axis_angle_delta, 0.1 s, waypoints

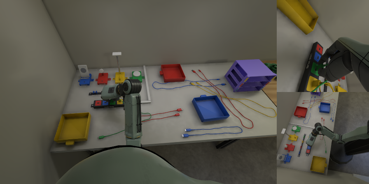R 594 0 59, 34 -5 -94, 39 91 10, 0, tips 17 43 147, 27 71 151, 9 54 75, -14 52 67. Base. Head -17 51. Camera 102 -22 720, 60 -18 -78, -29 -96 0

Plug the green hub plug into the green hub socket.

position: -0.2 -0.6 -0.6; rotation: 0.40 0.82 -0.41 7.3; thumb: 0.6 3.2 -1.4; index: 0.1 -3.7 -1.9; ring: 0.0 0.0 0.0
base: 0.1 0.0 0.0
head: 0.2 0.0
